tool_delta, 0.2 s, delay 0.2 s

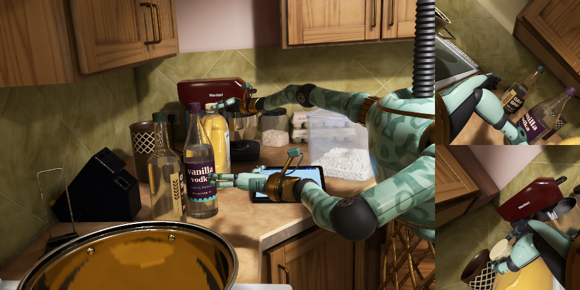R -29 251 1500, -99 10 2, 2 1 100, 33, tips 13 8 105, 13 70 105, 5 37 62. L 22 328 963, -34 0 94, 94 0 34, 81, tips 13 31 89, 18 -110 90, 4 -110 91. Camera 1448, -2 26 97, 100 7 0

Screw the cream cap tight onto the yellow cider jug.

R501500500500500500480t500506500i500492500m500500500 L500500500500500500500t500500500i500500499m500500501
